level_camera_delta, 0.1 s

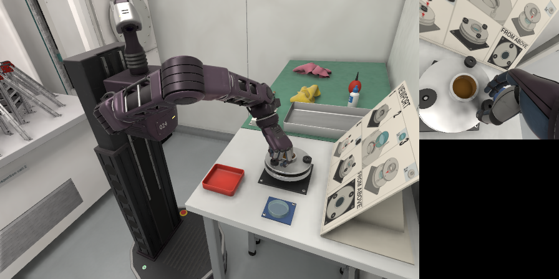R 160 481 605, -9 99 13, 59 16 -79, 33, tips 13 17 104, 20 63 105, 5 63 105, -8 34 55, -18 33 50. Base. Camera 1432, -6 54 84, 99 10 0

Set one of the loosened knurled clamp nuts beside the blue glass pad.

R493503497492490493494t500502499i500499500m500498499r500500500l501500501 B500500500
